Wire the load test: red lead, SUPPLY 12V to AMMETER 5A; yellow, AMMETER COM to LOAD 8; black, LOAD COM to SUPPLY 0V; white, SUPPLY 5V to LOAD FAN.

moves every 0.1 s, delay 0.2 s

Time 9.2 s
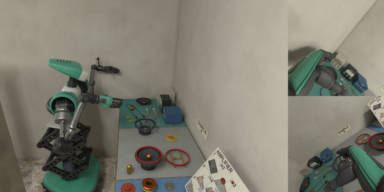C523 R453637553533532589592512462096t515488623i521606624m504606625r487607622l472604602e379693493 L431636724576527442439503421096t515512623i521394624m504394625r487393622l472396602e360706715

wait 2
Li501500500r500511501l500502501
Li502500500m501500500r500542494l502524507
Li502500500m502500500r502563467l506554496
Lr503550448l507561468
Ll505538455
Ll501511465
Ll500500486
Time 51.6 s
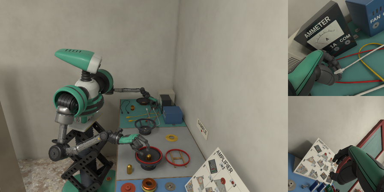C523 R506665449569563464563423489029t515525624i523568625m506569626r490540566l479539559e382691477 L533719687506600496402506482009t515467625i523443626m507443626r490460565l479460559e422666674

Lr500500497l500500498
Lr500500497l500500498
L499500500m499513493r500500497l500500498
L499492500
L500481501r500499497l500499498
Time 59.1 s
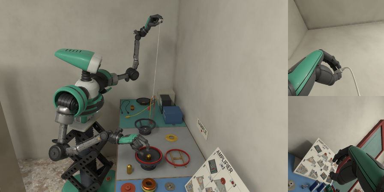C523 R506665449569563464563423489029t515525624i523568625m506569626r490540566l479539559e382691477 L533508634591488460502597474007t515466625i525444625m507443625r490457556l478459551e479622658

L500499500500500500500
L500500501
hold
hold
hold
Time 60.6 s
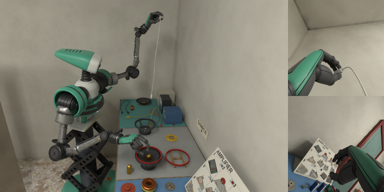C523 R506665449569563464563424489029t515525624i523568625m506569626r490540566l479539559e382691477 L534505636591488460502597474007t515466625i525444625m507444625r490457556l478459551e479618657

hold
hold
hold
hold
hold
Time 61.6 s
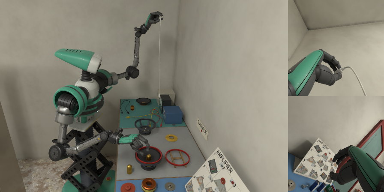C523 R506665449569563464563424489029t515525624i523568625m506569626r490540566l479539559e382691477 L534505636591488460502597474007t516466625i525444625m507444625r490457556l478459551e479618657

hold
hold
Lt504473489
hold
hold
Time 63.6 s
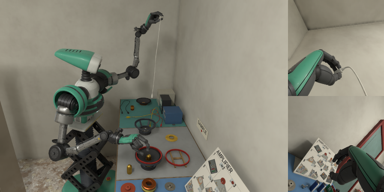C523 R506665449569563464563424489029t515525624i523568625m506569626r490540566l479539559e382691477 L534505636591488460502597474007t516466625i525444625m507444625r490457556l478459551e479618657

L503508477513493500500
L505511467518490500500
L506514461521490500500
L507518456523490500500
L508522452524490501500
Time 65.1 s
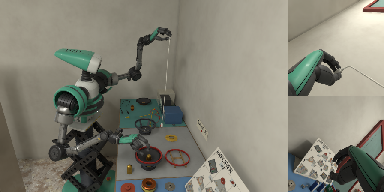C523 R506665449569563464563424489029t515525624i523568625m506569626r490540566l479539559e382692477 L546535580595518474493591541007t515466625i523443625m505444625r490457556l478459551e486619648

L498546475512506514500
L495549479514506514500
L491549481513507514500
L488548481512509514500
L482545482510511513500
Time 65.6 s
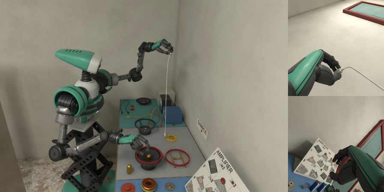C523 R506665449569563464563423489029t515525624i523568625m506569626r490540566l479539559e382692477 L546559565583546469478579557007t515466625i523443625m505444625r490457556l478459551e487621646

L476543482508512512500
L469540483506513510500
L465537484505513509500e495510508
L465537484504513509500e495510507
L466538484504513510500e495511507
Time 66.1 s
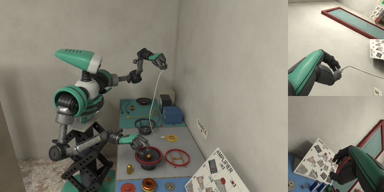C523 R506665449569563464563424489029t515525624i523568625m506569626r490540566l479539559e382692477 L535584555565567464475563574007t515466625i523443625m505444625r490457556l478459551e486627647

L469541483504513510500t503474489e496515505
L473542483504513510500
L476545483504513511500
L478545483504513511500
L479547483505512511500
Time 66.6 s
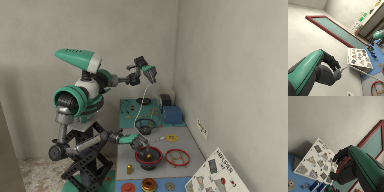C523 R506665449569563464563423489029t515525624i523568625m506569626r490540566l479539559e382691477 L518605546543579457484554583007t515466624i523443625m505444625r490457556l478459551e483633651

L481547483505511512500
L484548483505511512500
L487550484504510511500
L492552484504507511500
L497552485504505511500
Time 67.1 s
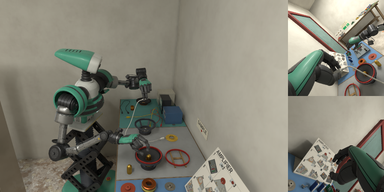C523 R506665449569563464563424489029t515525624i523568625m506569626r490540566l479539559e382691477 L506630537517589458492544589007t515466624i523443625m505444625r490457556l478459551e483643648

L502552485505503511500t502474490
L504551485505502511500
L506550486506501510500
L507548487506500509500e501511485
L507545490507500507500
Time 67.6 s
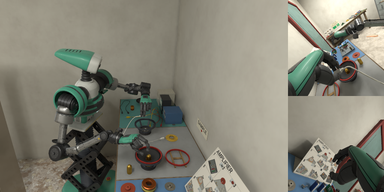C523 R506665449569563464563424489029t515525624i523568625m506569626r490540566l479539559e382691477 L504658529495593465492535593007t514466624i523443625m505444625r490457556l478459551e482654642

L507543492507500506500
L508541495507500503500
L510538497506499501500
L513535499506499498500
L517532499506499497500
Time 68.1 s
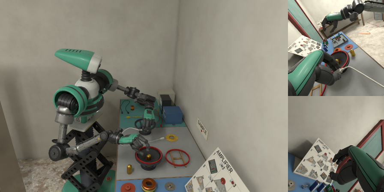C523 R506665449569563464563424489029t515525624i523568625m506569626r490540566l479539559e382691477 L508682525483596476489522597007t514466625i523443625m505444625r490457556l478459551e482660634

L520529500506499496500
L522527500506499495500
L523526501505499495500
L524524501504499495500
L525523501504499496500
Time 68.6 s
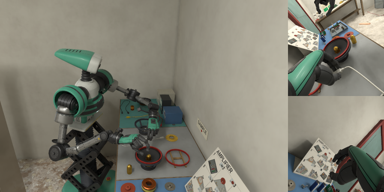C523 R506665449569563464563424489029t515525624i523568625m506569626r490540566l479539559e382691477 L517699525488598487489512599007t514466625i523444625m505444625r490457556l478459551e483662628

L527522502504499496500
L528520503503500497500
L527517505502501498500
L521516505
L513517504
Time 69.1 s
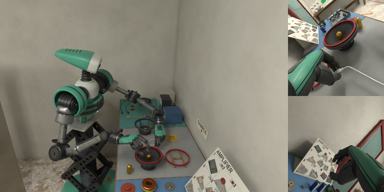C523 R506665449569563464563424489029t515525624i523568625m506569626r490540566l479539559e382691477 L531711526494600494488505599007t514466625i523444625m505444625r490457556l478459551e484662620

L506517502500500499500
L502514500
L500508499
L500503500
hold
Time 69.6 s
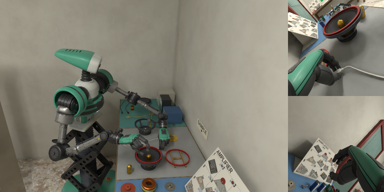C523 R506665449569563464563424489029t515525624i523568625m506569626r490540566l479539559e382691477 L537720528495600495489505599007t514466625i523444625m505444625r490457556l478459551e483664615

hold
hold
hold
L500499501
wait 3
L500499500t501486496i499506498m500506497
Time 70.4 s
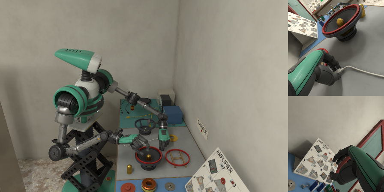C523 R506665449569563464563424489029t515525624i523568625m506569626r490540566l479539559e382691477 L538720528495600495489505599007t514466625i523444625m505444625r490457556l478459551e483664615

L501498500t500501500i500501500m500501500
Li500499500m500499500
Lt500501500i500498500m500498500
Lt500501500i500497500m500498500
L500498500t500502500i500497500m500497500e502497502
L498491500t501507499i500492500m500492500r500502503l500501503e503495506
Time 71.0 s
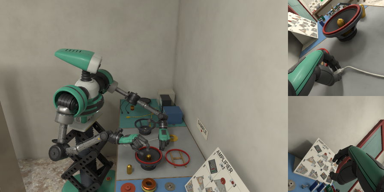C523 R506665449569563464563424489029t515525624i523568625m506569626r490540566l479539559e382691477 L538720528495600495489505599011t514469625i523442625m505442626r490457556l478459551e483664615

L496483500i501492500m500490499r500503504
L496479500498498501500i501493500m501493500r500502507l501502506
L498479501496495502500
L502483502491491503500r500500504l500500503
L505486503487488505500r500500502l500500502
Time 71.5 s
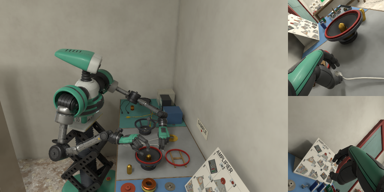C523 R506665449569563464563424489029t515525624i523568625m506569626r490540566l479539559e382692477 L537714528495600494488506599028t514475624i523433625m506432625r490460560l478460554e484662618

L506486504484486506500r500500502
L507482504482485507500r500500502
L506477506479484507500l501500501
L505473508477484507500
L503470511475485506500
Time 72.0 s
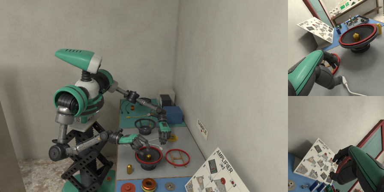C523 R506665449569563464563424489029t515525624i523568625m506569626r490540566l479539559e382692477 L539705528490595469466526591029t514476624i524431625m506431626r490460565l478461558e481666627

L501467514474486505500e477514525
L498464520474487502500
L497461526475487498500
L495463537478486491500
L494466546483485485500
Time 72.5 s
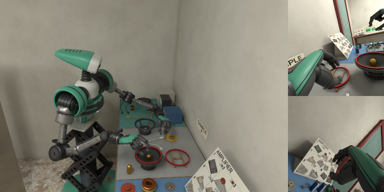C523 R506665449569563464563423489029t515525624i523568625m506569626r490540566l479539559e382691477 L540690532494574434444553564029t514476624i524431625m506431626r490460566l479461559e470673640

L494476552492484480500
L495486553501485477500
L496495549509487476500
L497500544514488477500
L497504540518490478500e471499513
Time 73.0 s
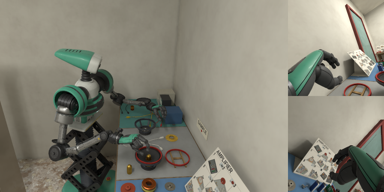C523 R506665449569563464563423489029t515525624i523568625m506569626r490540566l479539559e382691477 L539673556532550419451581531029t514476624i524431625m506431626r490460566l479461559e446683651

L497506538520491480500
L498507535522493481500
L499508533523494483500
L499510530525496485500
L499511529526497487500
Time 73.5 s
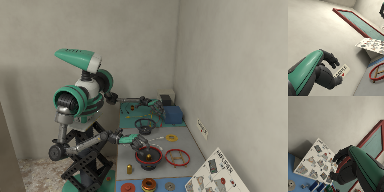C523 R506665449569563464563423489029t515525624i523568625m506569626r490540566l479539559e382691477 L538674576561553441475584548029t514476624i524431625m506431626r490460566l479461559e431682657

L500513528527499489500e497475527
L501515528528500493500e502468530
L502520529527500500500
L503524529524499508500
L502527528517496518500
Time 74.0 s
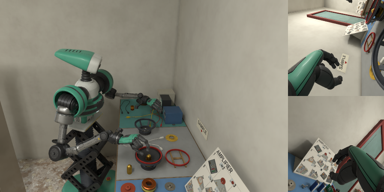C523 R506665449569563464563424489029t515525624i523568625m506569626r490540566l479539559e382692477 L539680594578556472491554584029t514476624i524431625m506431626r490460566l479461559e428672669

L501527526510491524500
L499523522503487525500
L497519519498484525500
L496515515495483524500
L495514512494482523500
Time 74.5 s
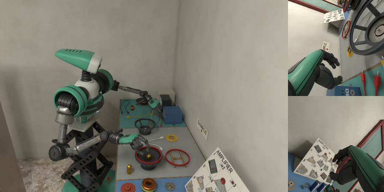C523 R506665449569563464563424489029t515525624i523568625m506569626r490540566l479539559e382692477 L539694609558581497470525592029t514476624i524431625m506431626r490460566l479461559e435658677

L495511510493481521500
L494510508492481519500
L494508506492482518500
L495506504493483516500
L496505503494485513500
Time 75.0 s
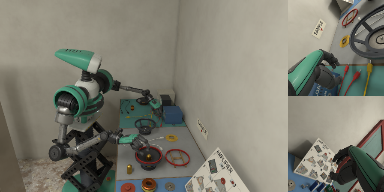C523 R506665449569563464563424489029t515525624i523568625m506569626r490540566l479539559e382692477 L536702615523597500435515574029t514476624i524431625m506431626r490460566l479461559e437658677

L496504502495487511500
L497502501497492507500
hold
L500500500
hold
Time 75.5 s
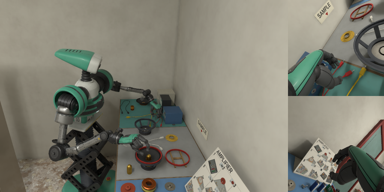C523 R506665449569563464563424489029t515525624i523568625m506569626r490540566l479539559e382692477 L533705617502600493416505554029t514476624i524431625m506431626r490460566l479461559e439660675

L500501499
L499510497
L498520494
L498524493
L499523494500499499500
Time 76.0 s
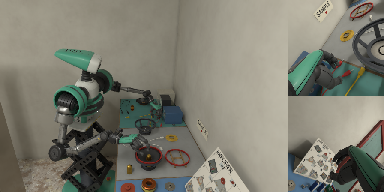C523 R506665449569563464563423489029t515525624i523568625m506569626r490540566l479539559e382692477 L532707616501600493416505554029t514476624i524431625m506431626r490460566l479461559e439660675

L499521496
L499518498
L500514500
L500511500
L500506500
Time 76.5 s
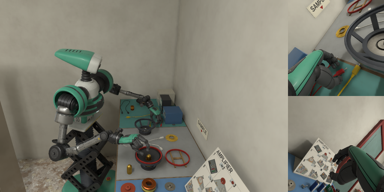C523 R506665449569563464563424489029t515525624i523568625m506569626r490540566l479539559e382692477 L532718614502600493416505554029t514476624i524431625m506431626r490460566l479461559e438665672

hold
Lt501499501
hold
Lt501498501i500502500m500503500
Lt500494500i500504500m500506500
Lt500494500i500504500
L500503500t500493499i500505500m500506499
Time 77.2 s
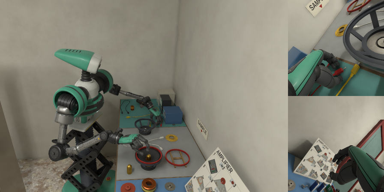C523 R506665449569563464563423489029t515525624i523568625m506569626r490540566l479539559e382692477 L532720614502600493416506554029t515476625i524431625m506431626r490460566l479461559e438666671

L500503500500500500500t500492499i500505500m500506500
Li500505500m500505500
Li500505500m500505500
Lt501493500i500505500m500506500
Li500505500m500505500
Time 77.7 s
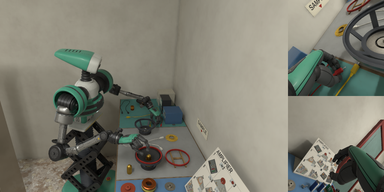C523 R505665449569563464563423489029t515525624i523568625m506569626r490540566l479539559e382692477 L532720614502600493416505554016t514472625i524439625m506441626r490460566l479461559e438666672

Lt500492499i500505500
L501503500t500496499m500500499
Lt501485496i499504498m499506497r500500499
Lt502475492i498508496m499510495r500500497l500500498
Lt503468488i497511495m499513494
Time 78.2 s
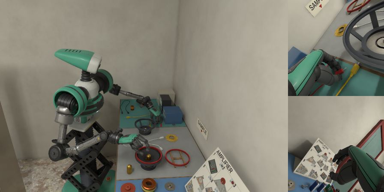C523 R505665449569563464563423489029t515525624i523568625m506569626r490540566l479539559e382692477 L532720614502600493416505554010t515471626i524445626m506445626r490460566l479461559e438666672

Lr500500497l501500497
Lm499513493r500500497
Li498512495r500500497l501499498
Lr500500497l500500498
hold
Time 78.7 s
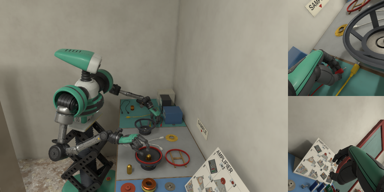C523 R505665449569563464563423489029t515525624i523568625m506569626r490540566l479539559e382692477 L532720614502600493416505554007t515468625i523445625m507446626r490460563l479461556e438666671

Lr500500497l500500498
hold
hold
Lr500499498l500499498
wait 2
Lr499498499l500499499
L500501500
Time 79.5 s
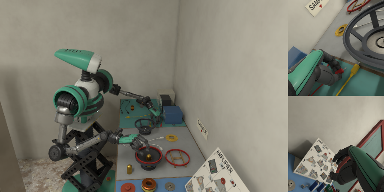C523 R505665449569563464563423489029t515525624i523568625m506569626r490540566l479539559e382692477 L532720614502600493416505554007t515468625i524445625m508446626r491459556l479459551e438666671

L500493500
L500483500
L498474502501498500500
L493471505502496502500
L486475513505491504500
L479482519508485505500e486489509
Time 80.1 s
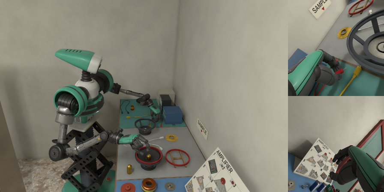C523 R506665449569563464563424489029t515525624i523568625m506569626r490540566l479539559e382692477 L531713615502600494415505552007t515468625i524445625m508446626r490457556l478458551e438664673

L474487525510481506500e481494507
L471489529511478506500
L471491534512476505500
L473492537513474503500
L477492539512473501500
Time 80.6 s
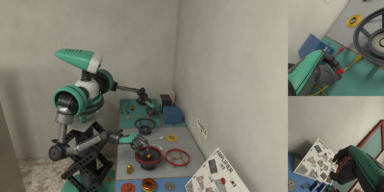C523 R506665449569563464563423489029t515525624i523568625m506569626r490540566l479539559e382691477 L519704627493599508403491524007t515468625i524445625m508446626r490457556l478458551e430659677

L482492541511473500500
L485493544511473499500
L486495545511473497500
L487496546510473496500
L488496546509472496500
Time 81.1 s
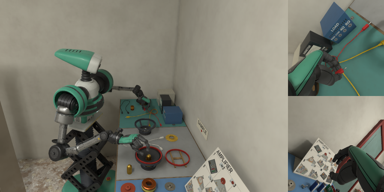C523 R506665449569563464563423489029t515525624i523568625m506569626r490540566l479539559e382691477 L509700648487597522403492475007t515468625i524445625m508446626r490457556l478458551e420661677

L490497546508472495500t504471488i497511495m497514492e493502498
L493499546507473494500
L495500543506475494500
L496501539504477493500i497513495m503512494
L498501536503479492500t501473489i497514494
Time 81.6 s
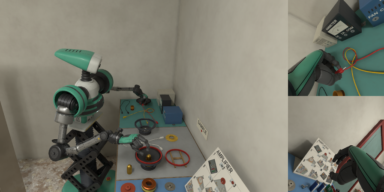C523 R506665449569563464563423489029t515525624i523568625m506569626r490540566l479539559e382691477 L504698669485595527423505436007t516468625i524444625m502447625r490457556l478458551e414663675

L499501536502479492500t500477492i497513495m504511495e501506497
L500502536500479491500t498482494i497512496m503510495e503505497
L501503536499479490500
L502503535498480490500t497480493i497509496
L502503535497480490500
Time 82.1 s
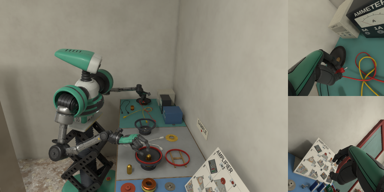C523 R506665449569563464563424489029t515525624i523568625m506569626r490540566l479539559e382692477 L504699691489597523459517410007t517467625i524445625m506446626r490457556l478458551e414667673

L503504535496480490500
L504505534495480490500e514505497
L505504531494482491500t497480493
L505504526495485492500t498477492i498509497m500513493
L503502515497491495500t498475490i498511496m500514492
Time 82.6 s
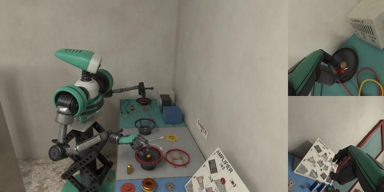C523 R506665449569563464563424489029t515525624i523568625m506569626r490540566l479539559e382691477 L506701709500599513497513401007t516467625i523445625m506446626r490457556l478458551e419672670

Lt500481494i499509497m499510495
Lt504480493
Lt505485495i499504499m497508497
L500500500t505483493i499504498m499509495
Lt505482492i498506497m499511494
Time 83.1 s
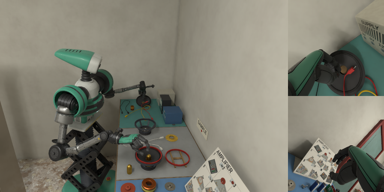C523 R506665449569563464563423489029t515525624i523568625m506569626r490540566l479539559e382691477 L507702714505599509508509401000t512458622i523452623m506449625r490457556l478458551e423672669

Lt505480491i498507497m499512493
Lm498512494
hold
Lt504489496i499506498m503505498r500499498l500499499
Lt502498499i500501499m503501499l500499498
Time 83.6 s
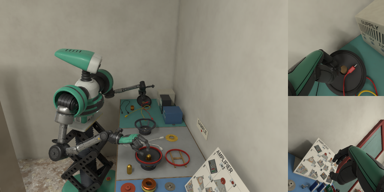C523 R506665449569563464563423489029t515525624i523568625m506569626r490540566l479539559e382691477 L507702714505599509508509401000t513454621i522450624m502453623r490457556l478458551e423672669

Lt501505502i501498501m503499501l500499499
Lt500504500m501499500r500500502l501501502
L500500500500499500500t500503500r500500503l501501503
L502502499504497497500t499505500i500498500m500497500r500501504l501501503
L505505497509495493500t499510501i501493500m500490501l501502506
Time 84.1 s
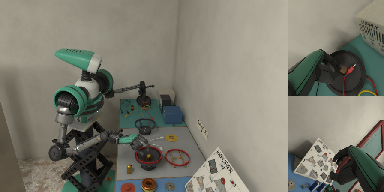C523 R506665449569563464563423489029t515525624i523568625m506569626r490540566l479539559e382691477 L507702714505599509508509401000t516457622i524447626m506451625r490457556l478458550e423672669

L506508496511494490500t499513502i500489500m500485501r500501504l501503505
L506508496511494490500r500502507l500502505
L506508497512494489500l500501504
L506509497512494489500r500502503l500500502e497506494
L507509496511495489500r500500502l500500501
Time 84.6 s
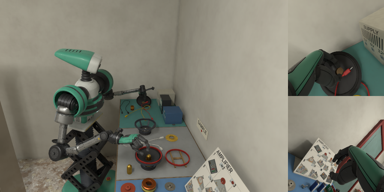C523 R506665449569563464563424489029t515525624i523568625m506569626r490540566l479539559e382691477 L510705713515596523518520404017t515469624i524437625m506437625r490459562l479461557e422675666

L506508497510495490500
L504505498506496493500t500499500
hold
hold
hold
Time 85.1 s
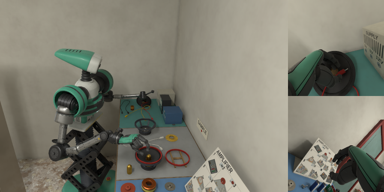C523 R506665449569563464563424489029t515525624i523568625m506569626r490540566l479539559e382691477 L514708712529586542532533411020t515471624i524436625m506435626r490460566l478461559e421679663

L501505503
L502509505
L502510506
L502508504
L501506503
